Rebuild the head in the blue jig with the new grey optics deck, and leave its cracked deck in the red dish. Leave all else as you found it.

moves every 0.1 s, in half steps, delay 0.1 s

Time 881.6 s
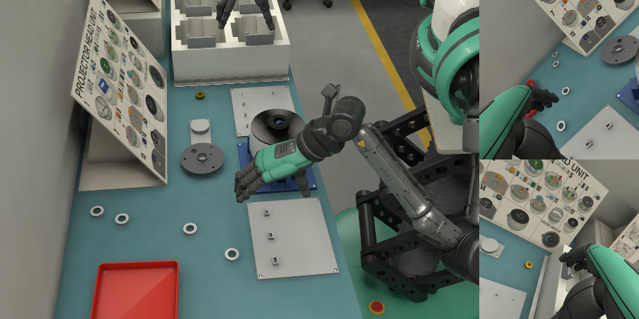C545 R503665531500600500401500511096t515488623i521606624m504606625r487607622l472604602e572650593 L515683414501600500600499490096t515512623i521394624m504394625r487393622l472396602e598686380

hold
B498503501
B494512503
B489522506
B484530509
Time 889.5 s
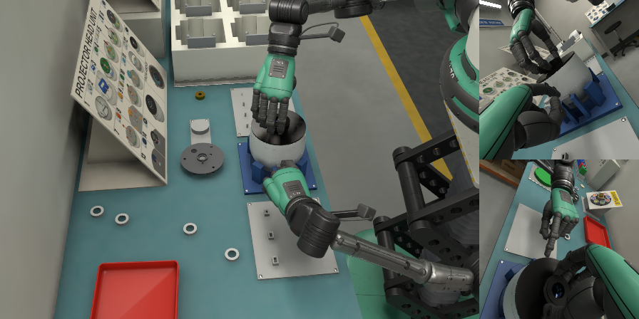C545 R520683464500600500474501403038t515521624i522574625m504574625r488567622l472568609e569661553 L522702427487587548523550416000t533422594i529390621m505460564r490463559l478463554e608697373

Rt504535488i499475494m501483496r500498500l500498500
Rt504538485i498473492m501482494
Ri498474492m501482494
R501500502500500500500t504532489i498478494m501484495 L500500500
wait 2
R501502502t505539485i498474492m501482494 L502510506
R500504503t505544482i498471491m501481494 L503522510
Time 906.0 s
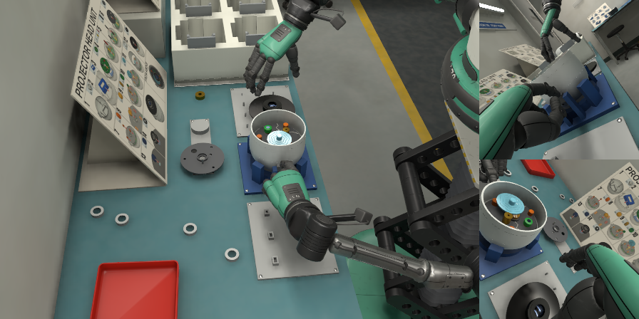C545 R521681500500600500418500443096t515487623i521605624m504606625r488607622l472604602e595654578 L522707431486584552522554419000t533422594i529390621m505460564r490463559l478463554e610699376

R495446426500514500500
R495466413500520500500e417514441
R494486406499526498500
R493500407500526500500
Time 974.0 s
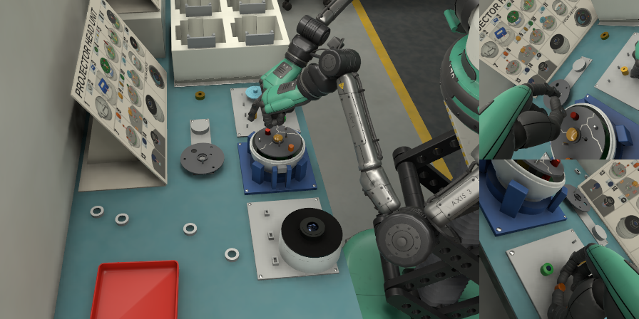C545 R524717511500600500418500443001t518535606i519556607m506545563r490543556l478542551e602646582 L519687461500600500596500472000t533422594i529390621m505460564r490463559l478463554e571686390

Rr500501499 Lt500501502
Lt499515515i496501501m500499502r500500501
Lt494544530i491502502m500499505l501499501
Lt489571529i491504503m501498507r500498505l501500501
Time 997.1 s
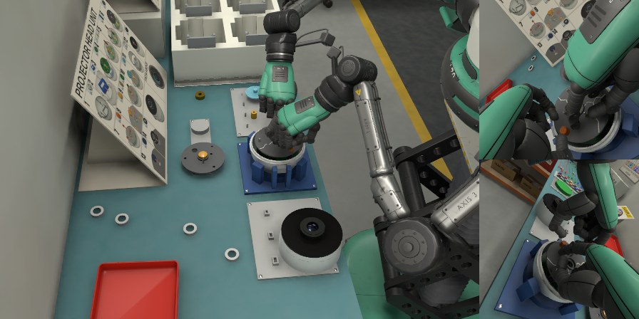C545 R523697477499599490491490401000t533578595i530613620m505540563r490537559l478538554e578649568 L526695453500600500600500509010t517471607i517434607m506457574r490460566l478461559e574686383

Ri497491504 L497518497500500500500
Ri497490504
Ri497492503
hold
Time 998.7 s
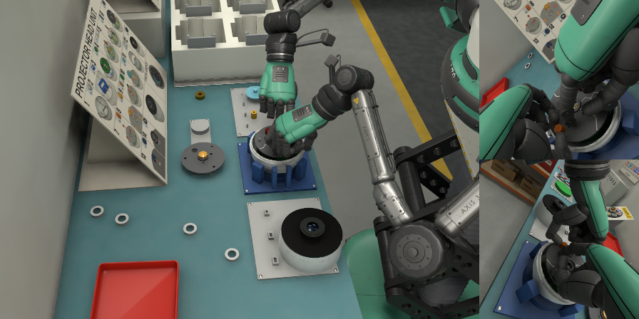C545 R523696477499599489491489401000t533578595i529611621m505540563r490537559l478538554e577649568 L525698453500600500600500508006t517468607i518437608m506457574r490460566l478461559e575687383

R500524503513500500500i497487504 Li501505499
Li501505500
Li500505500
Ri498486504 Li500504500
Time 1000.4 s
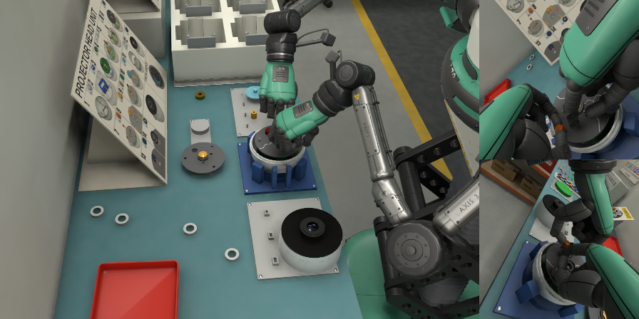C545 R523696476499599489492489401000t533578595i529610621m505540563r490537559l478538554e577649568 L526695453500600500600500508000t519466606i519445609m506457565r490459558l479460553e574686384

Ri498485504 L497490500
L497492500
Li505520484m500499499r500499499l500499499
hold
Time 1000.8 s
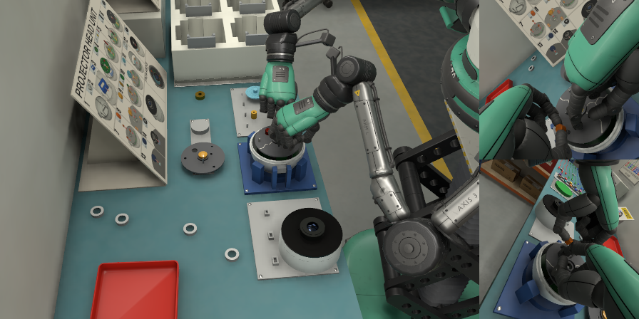C545 R523696476499599489492489401000t533578595i529610621m505540563r490537559l478538554e577649568 L526692453500600500600500508001t519466606i519445609m506456563r490459557l478459552e573686384

hold
hold
R501510507 L490500482500504500500t500484490i504518486r499499500
R501492510i497485504 L482498460500510500500t500487492i504516488
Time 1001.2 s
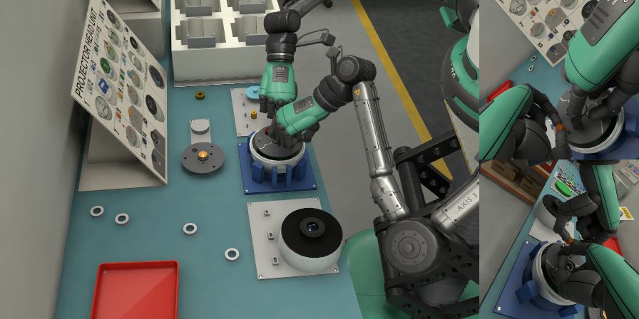C545 R523696476499599489492489401000t533578595i529610621m505540563r490537559l478538554e578649568 L525692452500600500600500508001t519466606i519445609m506455562r490458556l478458551e573685383

R499470508 L478498435500516500500t499489493i503515489
R497454515i499490502e498470507 L474502422500520500500t499490494i503514490
R493454545i501504499 L473514418500522500500t499491495i503513491
R489466577i502510498 L477530425500520500500t499492496i502512492
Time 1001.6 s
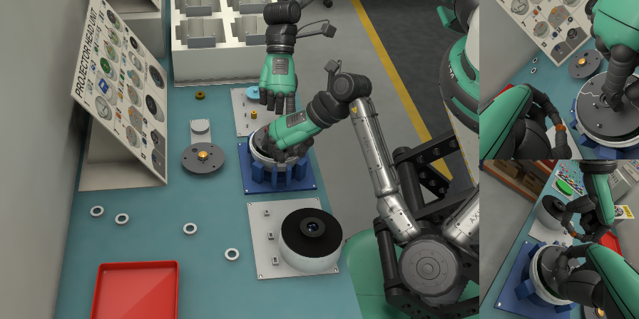C545 R522688482499600494491494401000t533578595i527596625m505540563r490537559l478538554e578644570 L519693436500600500600500493001t518466606i519445609m506455562r490457556l478458551e580682367

R483480595i502511497 L487558456500512500500t499493496
R481490599i502509497 L496582485e539504475
R484496584i501505498 L499584498i502511492e529508489
R489498561 L501570502
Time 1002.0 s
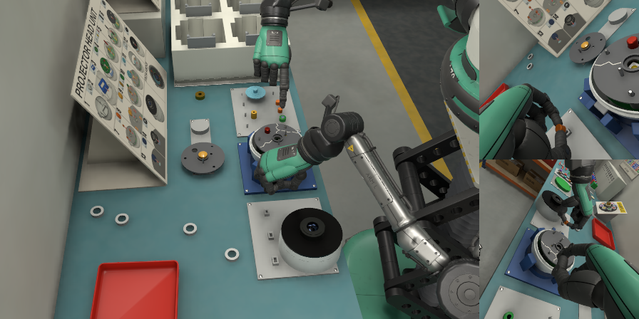C545 R519685500499600494491494401000t533578595i529608622m505540563r490537559l478538554e586642576 L518706430500600500599499487001t518466606i519445609m506455562r490457556l478458551e589682359

R494498531 L500550500t500494496i502511493
R499500508 L503534500
L502524499
L500518500
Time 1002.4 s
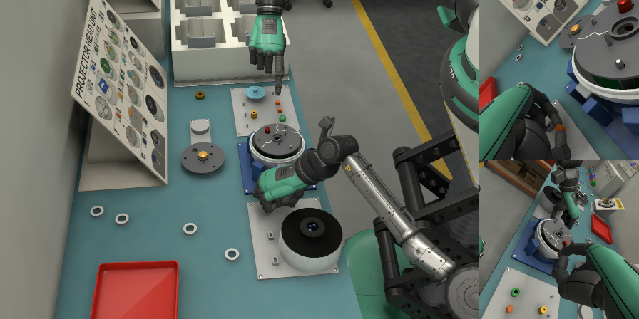C545 R518685506499600495492495401000t533578595i529610621m505540563r490537559l478538554e588642577 L518716430500600500599500487001t518466606i518445609m506455562r490457556l478458551e592683359

R500500500 L500510500
hold
L500508500
hold
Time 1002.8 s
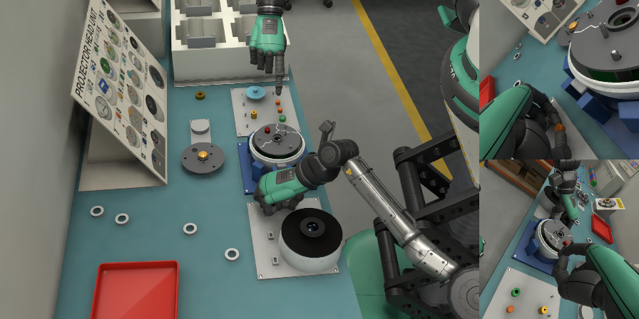C545 R519685506499600495492495401000t533578595i529610621m505540563r490537559l478538554e588642577 L518717430499600500599501487001t518466606i519445609m506455562r490457556l478458551e592684359

hold
hold
R497500500
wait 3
L500504500t499497499i501506497
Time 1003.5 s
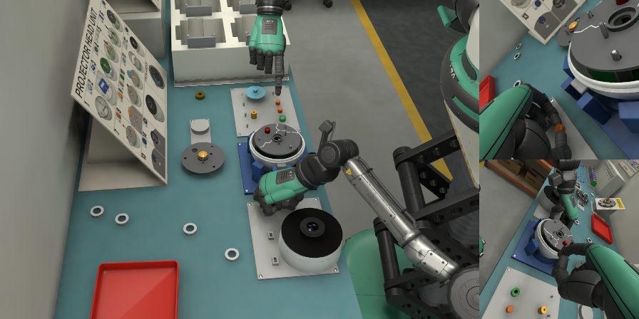C545 R518685506499600495492495401000t533578595i529610621m505540563r490537559l478538554e587642577 L518717430499600500599501487001t518466606i519445609m506455562r490457556l478458551e592684359

L500502500t500501500i500501500
R498500501 Li500499500
Lt500502500i500498500
Lt500502500i500497500
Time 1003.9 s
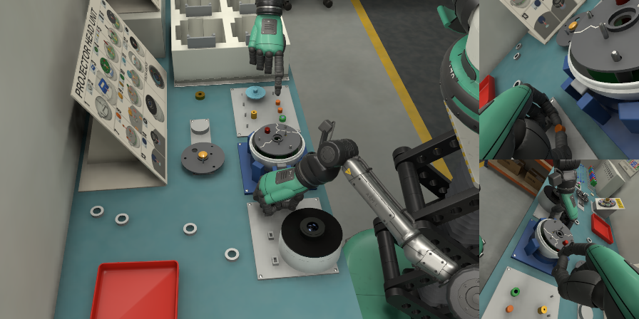C545 R518685506499600495492495401000t533578595i529610621m505540563r490537559l478538554e587642577 L518717430500600500599500487003t518468606i519444608m506455562r490457556l478458551e592684359

Lt500503500i499497500
L500500500t499509500i498488500m500501504r500502503l501502502
L500496500t499509501i498485500m500502507r501503504l500501503
L500478500t499504500i498485499m500501508r500502506l501502506
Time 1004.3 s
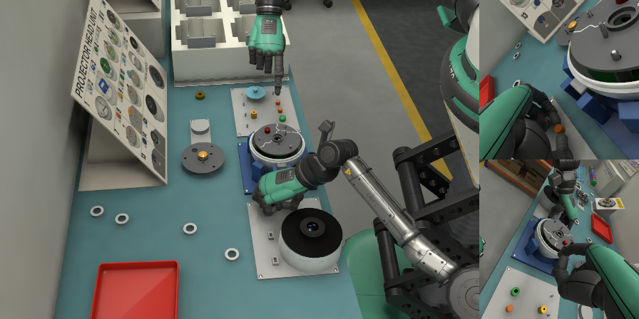C545 R518685506499600495491495401000t533578595i529610621m505540563r490537559l478538554e587642577 L518717430500600500599500488013t518474606i518437608m506456565r490458558l478459552e592684359

L500454500t499499500i499494499m500500506l500501504
L500430500i500502500m500500505r500500503
L501414502r500500502l500500502
L500408513t500499500m500500502r500500502
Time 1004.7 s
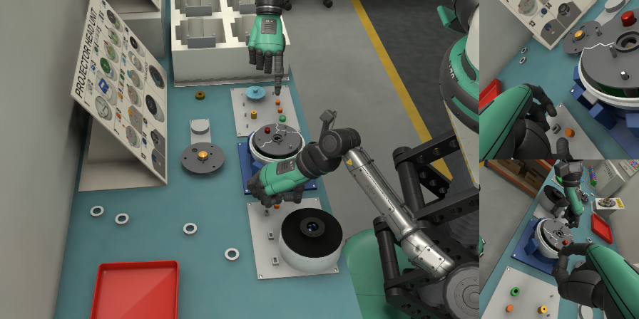C545 R518685506499600495491495401000t533578595i529610621m505540563r490537559l478538554e587642577 L518706430500600500599500488017t517475607i517429607m506457573r490460563l478460557e588682360

L502414530499504498500i500502500r500500502
L502446558499510498500i500501500r500500502l501500501e445496546
L502478587500514500500e449502561
L504496598500514500500l500500501e455508568
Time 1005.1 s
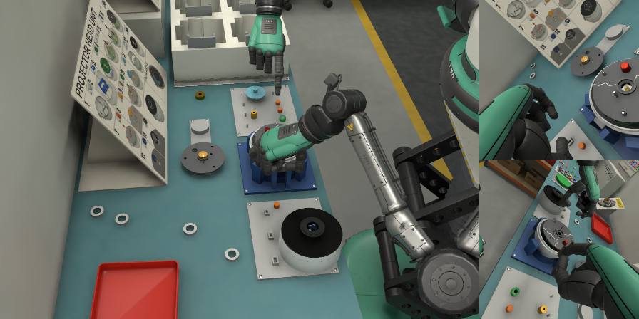C545 R518685506499600495491495400000t533578595i529610621m505540563r490537559l478538554e587642577 L518691439500600500598500483015t517474607i517431608m506457574r490460565l479460558e576681370

R500500500 L506498594500514500500l500501501
L504498577500512500500
L502498556501508502500
L503500529
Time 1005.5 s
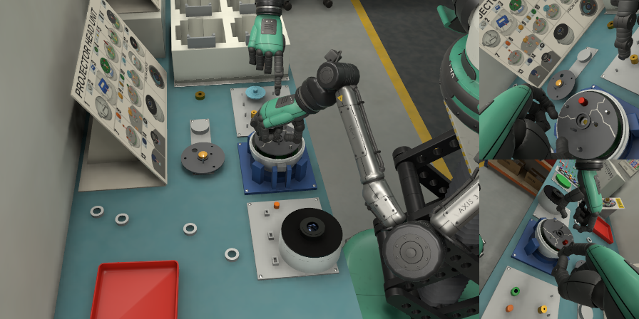C545 R518685506500600495491495401000t533578595i529610621m505540563r490537559l478538554e587642577 L518691458501600499596499474015t517474607i517431608m506457574r490460566l478461559e569682383

L502500509500502500500
hold
hold
hold
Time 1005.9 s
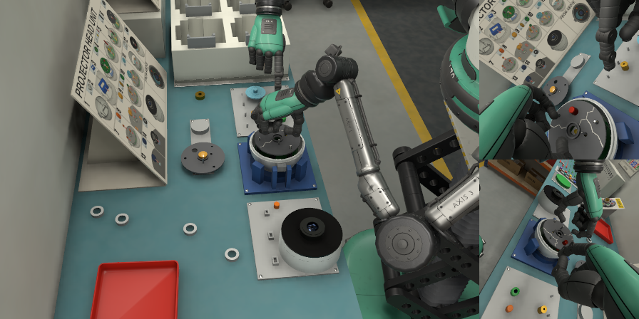C545 R518685506500600495492495401000t533578595i529610621m505540563r490537559l478538554e587642577 L519691460501600499596499472015t517474607i517431608m506457574r490460566l478461559e569682384

hold
L502500499
L503500500
hold
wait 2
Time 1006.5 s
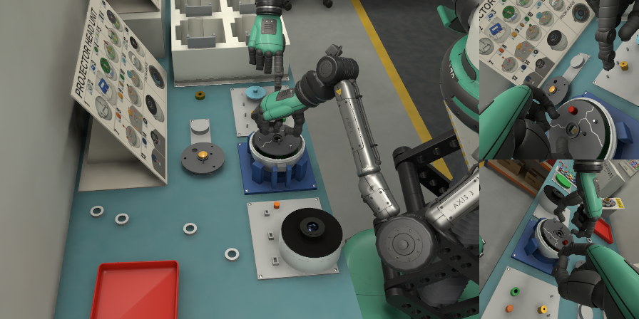C545 R518685506500600495491495401000t533578595i529610621m505540563r490537559l478538554e587642577 L519691460501600499596499472015t517474607i517431608m506457574r490460566l478461559e569682384

L501512504501498502500
L502526509501496502500
L502530509
L501528504
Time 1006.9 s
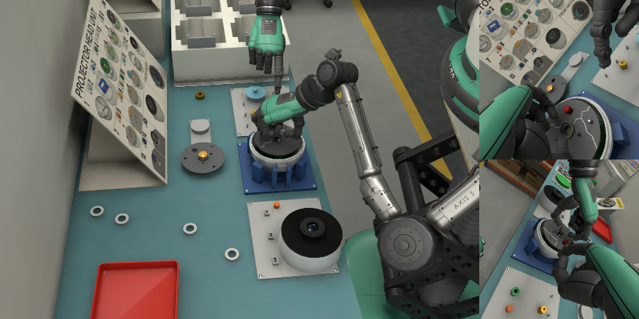C545 R518685506500600495491495401000t533578595i529610621m505540563r490537559l478538554e587642577 L519696462500600500597500474015t517474607i517431608m506457574r490460566l478461559e571684384

L500518500
hold
hold
Lt501497500i500503500
Lt501495500i501505500
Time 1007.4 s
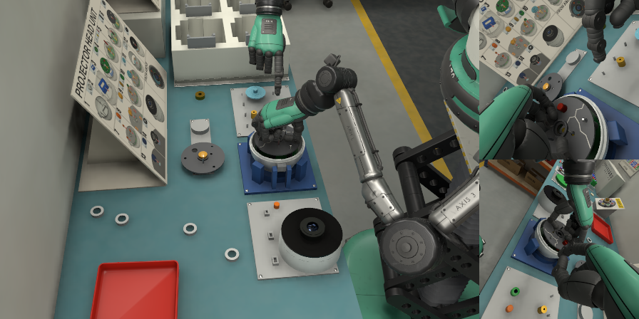C545 R518685506499600495491495401000t533578595i529610621m505540563r490537559l478538554e587642577 L519698462500600500597500474015t517474607i517432608m506457574r490460566l478461559e572684383

hold
Lt500501500i501505500
Lt500501499i500501499
Lt500498498i500503498m500500499r500500499l500499499
L503500500m500500497r500500497l501500497
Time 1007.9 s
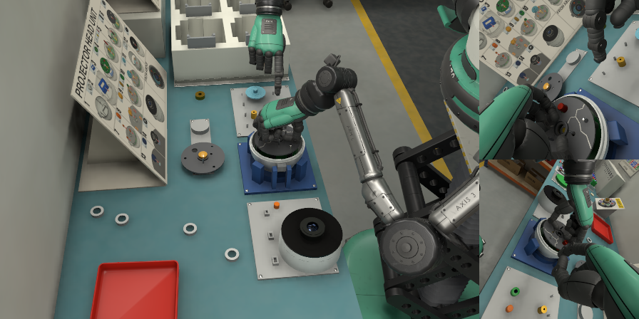C545 R518685506500600495491495401000t533578595i529610621m505540563r490537559l478538554e587642577 L519698462500600500597500474011t517472606i518436607m506457573r490460565l478461559e572684383

L502492499t500496499i500503499
L500484500m500500497r500500497l501500497
L498480501t500497499i500505499m500500497r500500497
L500478500t500496499i501506499m500500497l500499498
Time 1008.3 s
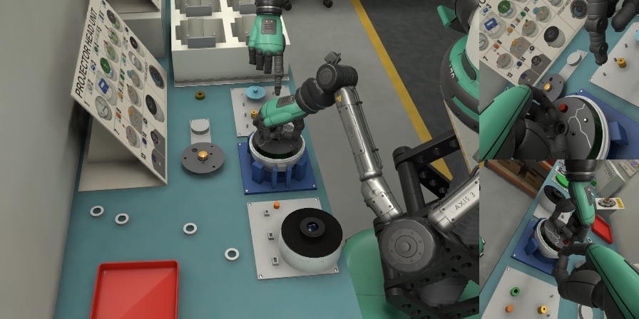C545 R518685506500600495492495401000t533578595i529610621m505540563r490537559l478538554e587642577 L519695462500600500597500474010t517471606i518436608m506456570r490460562l479461556e571684384

L501474502t500497499i501504499m500500497r500500497l500499498
L501474502t500498499m500500497r500499498
L500482500
Li500503498r500498500
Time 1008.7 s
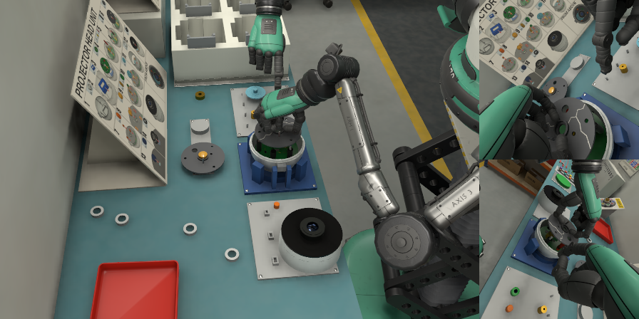C545 R518685506500600495491495401000t533578595i529610621m505540563r490537559l478538554e587642577 L519691462500600500597500474010t517471607i518436608m506456566r490459559l479460554e569682385

hold
hold
L486500480
L470498460
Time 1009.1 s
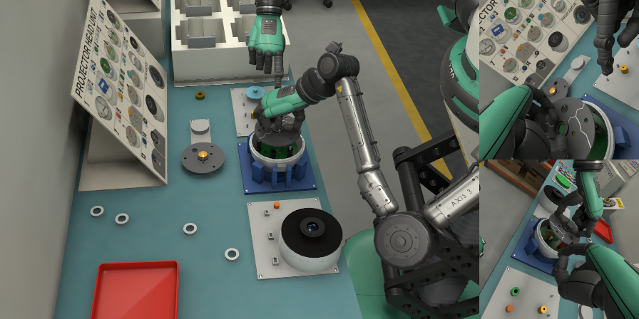C545 R518685506500600495491495401000t533578595i529610621m505540563r490537559l478538554e587642577 L518691460500600500597500474010t517471607i518436608m506456566r490458560l479460554e569682384

L454498439
L442498424
L435498416499500498500m500500501e506478448
L434500414t500497498i501504498m500499500r500500499e506476451
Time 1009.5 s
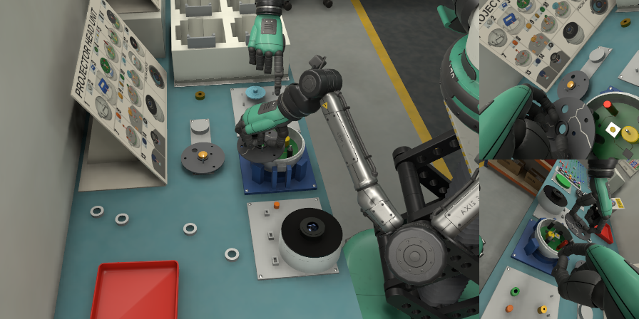C545 R518685506499600495491495401000t533578595i529610621m505540563r490537559l478538554e587642577 L506690445501600500596499474010t517471607i518436608m506456566r490458560l479460554e571679374

L434504414500498500500t500496498i501505498m500499499r500500498l500499499
L435508416500494500500m500499498l500499498
L435510416500494500500t500495498i501506497m500500498r499499498
L435514416501494502500i501507497m500500498
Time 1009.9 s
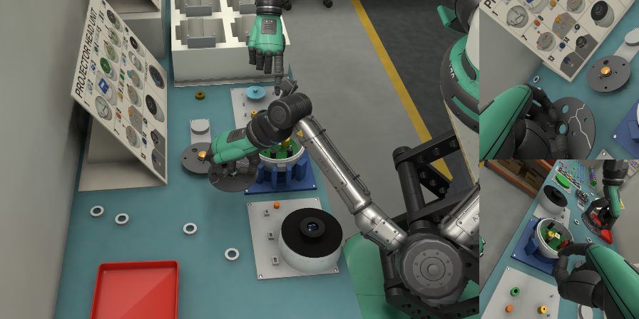C545 R518685506499600495491495401000t533578595i529610621m505540563r490537559l478538554e587642577 L492692426501600500597499476010t517471607i518436608m506455565r490458558l478459552e572675367

L435516416500492503500r500499498l500499499
L435516416498492501500
L437514415498494501500
L435514416500494500500
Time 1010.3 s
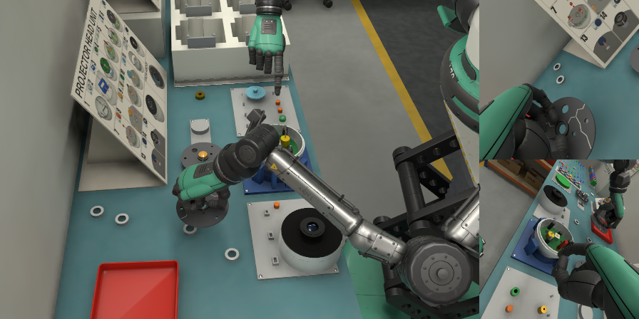C545 R518685506499600495491495401000t533578595i529610621m505540563r490537559l478538554e587642577 L478695408501600500598499481010t517471607i518436608m506455563r490457556l478458551e571672364

L435514416500492500500
L437514417498492501500
L435514416498492501500
L435516416498494501500
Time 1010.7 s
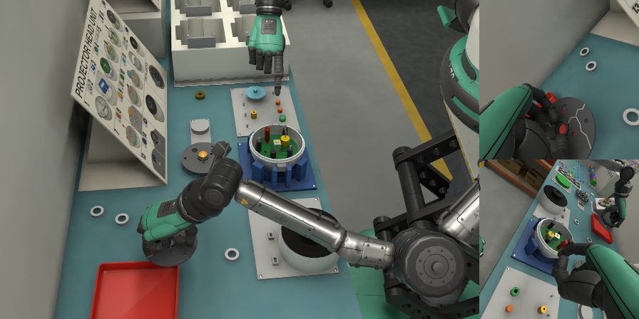C545 R518685506499600495491495401000t533578595i529610621m505540563r490537559l478538554e587642577 L463699389502600500599498487010t517471607i518436608m506455563r490457556l478458551e566667366

L436520420498494504500
L443524428498494504500
L463536453498496501500
L482542478
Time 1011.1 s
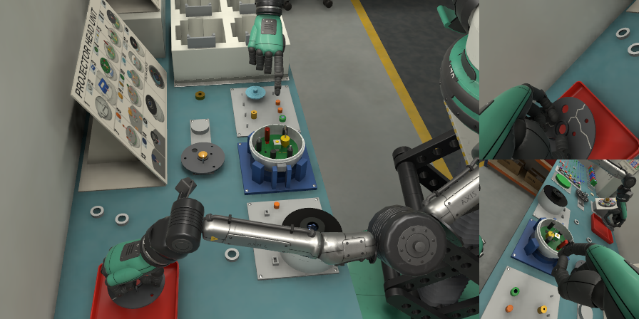C545 R518685506499600495491495401000t533578595i529610621m505540563r490537559l478538554e587642577 L452706373501600501600499491010t517471607i518436608m506455563r490457556l478458551e559661372

L493528495
L498508501
Li501506498
Lt501497498i501504498
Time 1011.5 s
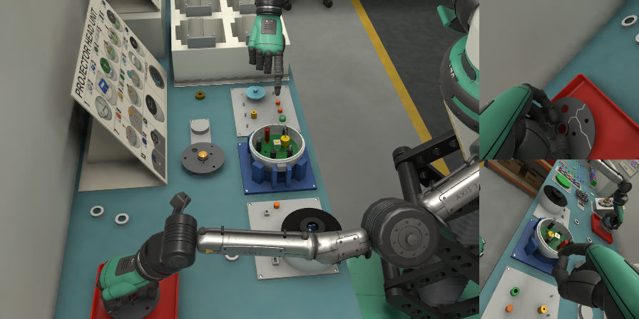C545 R518685506499600495492495401000t533578595i529610621m505540563r490537559l478538554e587642577 L451709373500600500600500491010t517471607i518436608m506455563r490457556l478458551e558661373

L500502500t500498499i500503499m500500501r500501501l501501501
L498512501m500500502r500501502l501501502
L497524503m500500503r500501503
L498530501i501503498l500501502
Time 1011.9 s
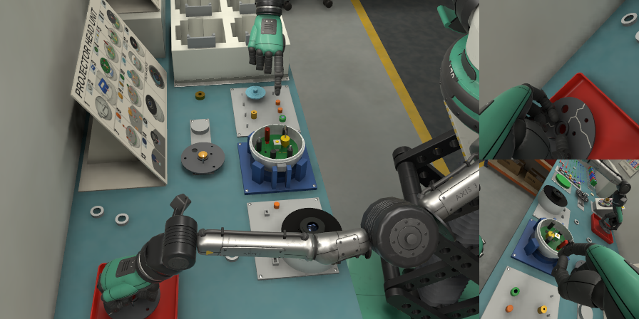C545 R518685506500600495491495401000t533578595i529610621m505540563r490537559l478538554e587642577 L451712373500600500600500491010t517471607i518436608m506456566r490458558l479459553e558661374

L500530503
L501526502
L500518500
hold
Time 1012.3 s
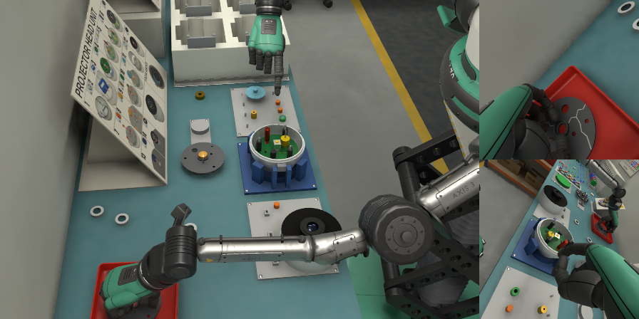C545 R518685506499600495492495401000t533578595i529610621m505540563r490537559l478538554e587642577 L450717373500600500600500491011t517471607i518436607m506455566r490458559l478460554e557662376

Li500504499
L502506499t500497499i500505499m500500499r500500499l500499499
Lt501496498i501505498m500500498r500499498
Lt501497499i501504499
L502502499t500499500i500501500m500500501r500500501l500501500
L502500499t500501500i500499500l500501501
Lt500502500
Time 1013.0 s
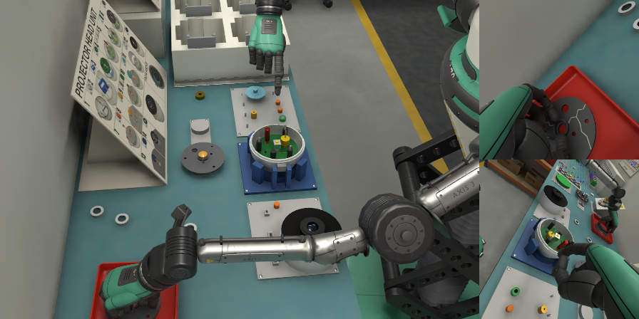C545 R518685506500600495491495401000t533578595i529610621m505540563r490537559l478538554e587642577 L450717374500600500600500491011t517471607i518436608m506455565r490458558l478459553e557662376

Lt500503500i500497500
Lt499503500i499497500
Li499497500m500500501r500501501l501500501
Lt500501500m500501504r500500502
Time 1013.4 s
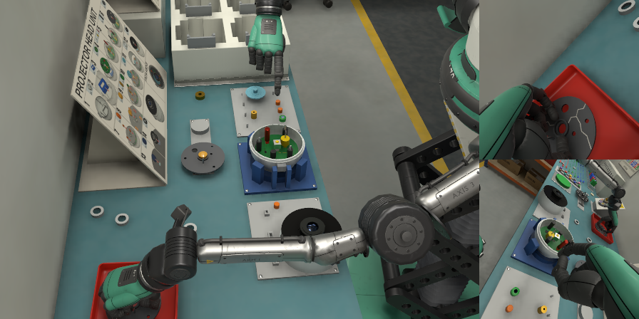C545 R518685506500600495492495401000t533578595i529610621m505540563r490537559l478538554e587642577 L451717373500600500600500491015t517474607i517433608m506455566r490458559l478460554e557662376

L500494500m500501505r500500502l500500503
L500474500m500500505r500500502l500500503
L503450503m500500504r500500502
L510432512l500500502
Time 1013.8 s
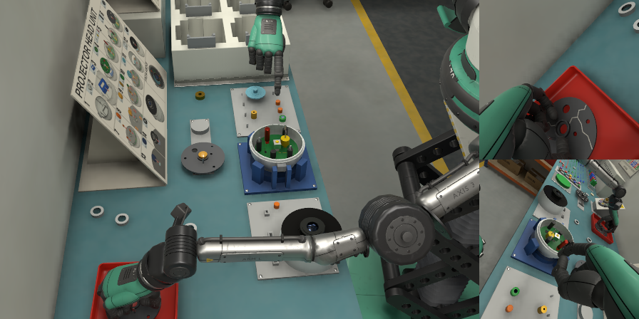C545 R518685506500600495491495401000t533578595i529610621m505540563r490537559l478538554e587642577 L451713373500600500600500491016t517475607i517432608m506456572r490458562l478460557e558662374

L520426527r499500502
L539452553m500500501e530518467
L557484578r500500502l501500501
L566500588502500499500
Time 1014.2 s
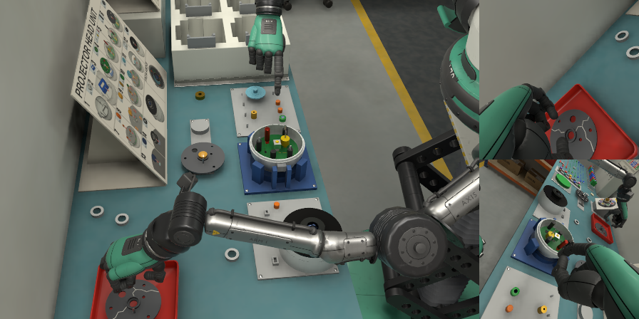C545 R518685506500600495491495401000t533578595i529610621m505540563r490537559l478538554e587642577 L457701382500600499600500491016t517475607i517432608m506456574r490458564l478460558e564666368

L567500590r500501501l501501501
L567502590r500501501
L565502591
L563502591r500501501
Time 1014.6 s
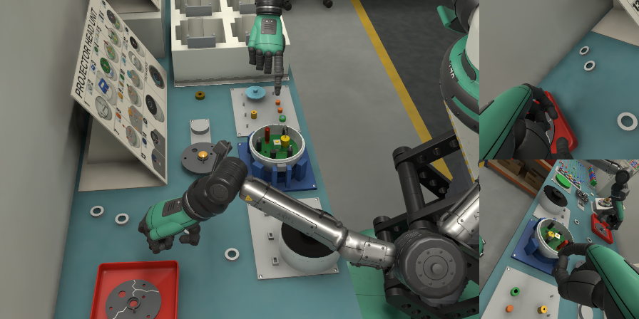C545 R518685506500600495491495401000t533578595i529610621m505540563r490537559l478538554e587642577 L471701401500600499600500491016t517475607i517432608m506456574r490459565l479461559e571673366

L557502593
L542502600502504499500
L524502605502508499500
L507500609502512499500e470502551
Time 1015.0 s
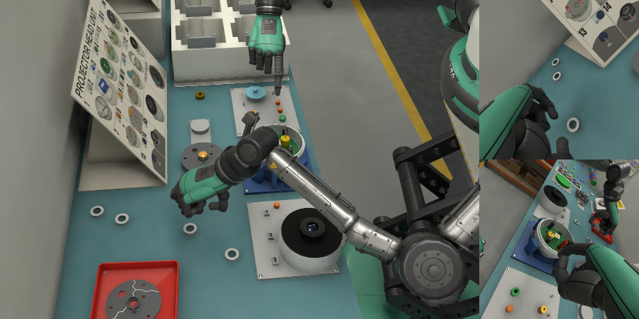C545 R518685506500600495492495400000t533578595i529610621m505540563r490537559l478538554e587642577 L481701422500600500599500489016t517475607i517432608m506456574r490460566l479461559e570677373

L494502609500514500500
L487502607500512500500
L487502607500512500500
L489502605500514500500
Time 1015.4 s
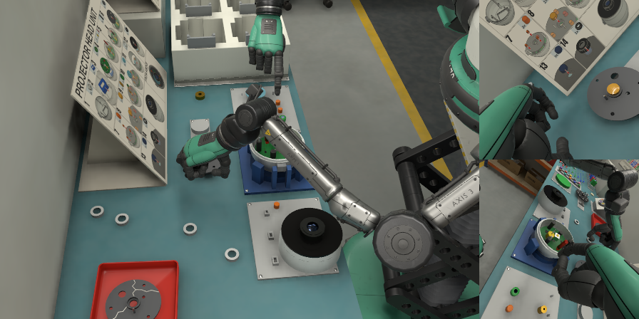C545 R518685506500600495492495400000t533578595i529610621m505540563r490537559l478538554e587642577 L480702446501600500598499480016t517475607i517432608m506456574r490460566l479461559e562676387

L490506597501514502500
L494522568501510502500
L497536537
L499526511
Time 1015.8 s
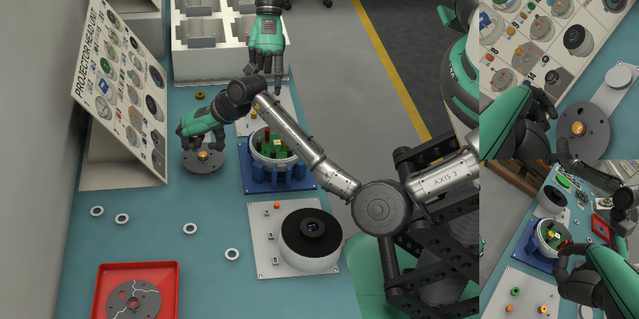C545 R518685506499600495492495401000t533578595i529610621m505540563r490537559l478538554e587642577 L478707464501600500596499472016t517475607i517432608m506456574r490460566l479461559e560675399

L501508502
hold
L500500500
L500502500
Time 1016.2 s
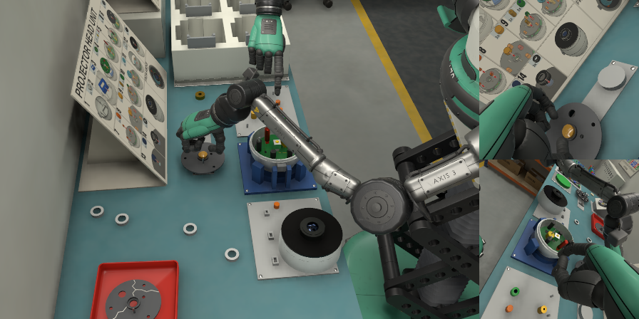C545 R518685506499600495492495401000t533578595i529610621m505540563r490537559l478538554e587642577 L478708464501600500596499472016t517475607i517432608m506456574r490460566l479461559e560676399

L500514500500498500500
L500528500
L500532500
L499526498
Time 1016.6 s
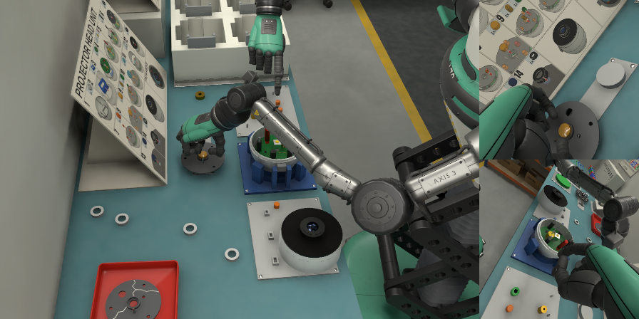C545 R518685506500600495491495401000t533578595i529610621m505540563r490537559l478538554e587642577 L478712465501600500596499473016t517475607i517432608m506456574r490460566l479461559e561677399

L500516500
hold
hold
L502502499
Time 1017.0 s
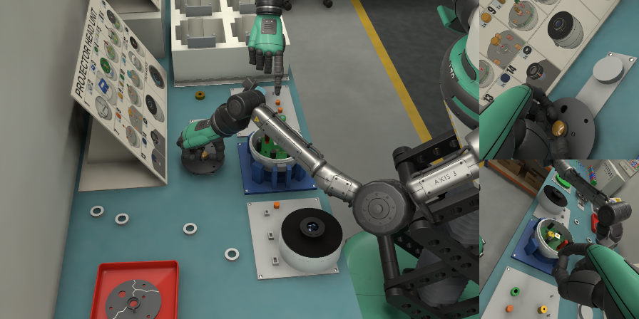C545 R518685506499600495491495401000t533578595i529610621m505540563r490537559l478538554e587642577 L478715465501600500596499473016t517475606i517432607m506456574r490460566l479461559e561678399

Lt500497500i500502501
Lt501495500i501504501
Li501505500
Lt500501500i500505500
Li499500500
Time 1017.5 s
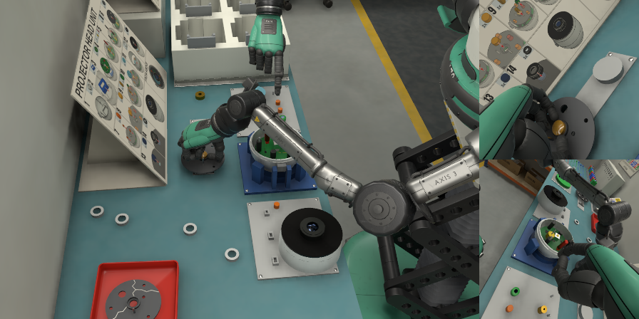C545 R518685506499600495491495401000t533578595i529610621m505540563r490537559l478538554e587642577 L478715464501600500596500473011t517472607i518435608m506456574r490460566l479461559e561678399

Lt500499499i500502499m500500499r500500499
L500500500t500496499i500502499m500500497r500500497l500500498
L500490500
L500474500i500504499m500500497r500500497l501500497
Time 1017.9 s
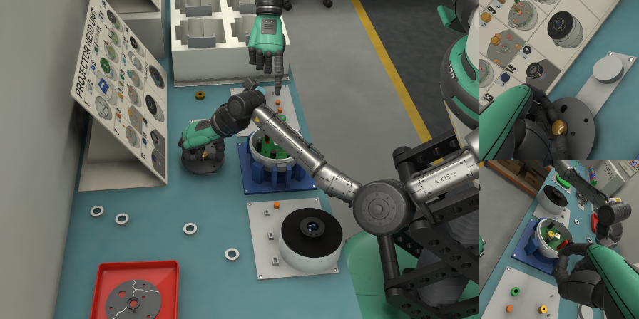C545 R518685506500600495492495401000t533578595i529610621m505540563r490537559l478538554e587642577 L478714465501600500596499473011t517472606i518436607m506456572r490460564l479461558e561678399

L500454500t501496499i501504499m500500497r500500497
L503438497i501505499m500500497r500500497l501499498e485480494
L519424497t500497499i500503499m500500497l500500498e487482487
L540424495500498500500m500500497r500499498l500499498e495490481
